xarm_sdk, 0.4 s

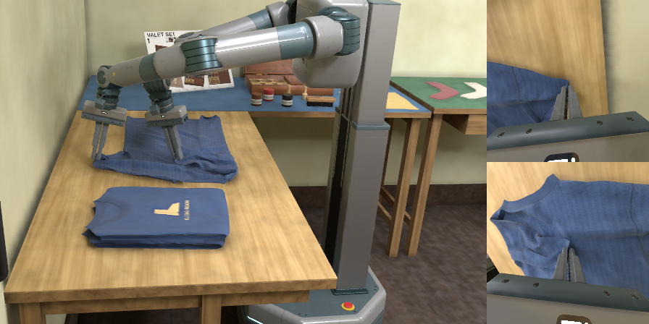R 542 109 27, -26 0 -97, 87 -44 -23, 5. L 799 124 39, 21 0 -98, 98 -5 21, 4. Base. Camera 638 1857 710, -17 -91 -37, -99 16 5
right.set_servo_cartesian([542.1, 109.0, 26.9, -166.4, 6.5, 64.6])
right.set_gripper_position(31)
left.set_servo_cartesian([799.4, 123.9, 39.1, 167.8, -0.3, 87.2])
left.set_gripper_position(28)
base.move(0.0, 0.0, 0.0)

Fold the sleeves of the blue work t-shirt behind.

right.set_servo_cartesian([538.9, 119.2, 22.5, -174.4, 2.6, 65.4])
left.set_servo_cartesian([799.2, 124.1, 39.3, 167.7, -0.3, 87.2])
left.set_gripper_position(33)
base.move(0.2, 0.1, 0.0)
